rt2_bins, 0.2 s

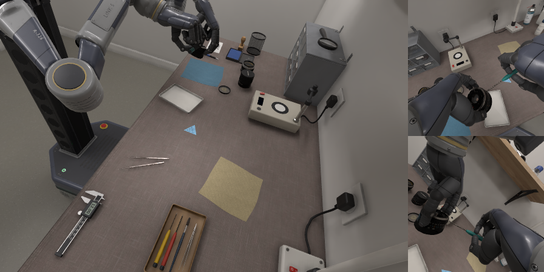R 515 7 253, 46 -4 -89, 86 27 44, 0, tips 18 35 107, 19 54 109, 7 45 64, -10 43 57, -22 42 52. L 496 107 220, -23 -36 -91, -97 0 25, 55, tips 16 -14 124, 24 -83 125, 6 -84 125, -10 -43 56, -22 -42 51. Camera 685 -605 596, -8 65 -75, 94 30 16

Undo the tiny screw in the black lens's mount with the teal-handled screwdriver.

0 129 127 129 128 128 128 255 128 128 128 128 128 128 128 128 128 128 128 128 128 128 128 128 128 128 128 128 128 149 128 128 128 128 128 128 128 128 128 128 128 128 128 128 128
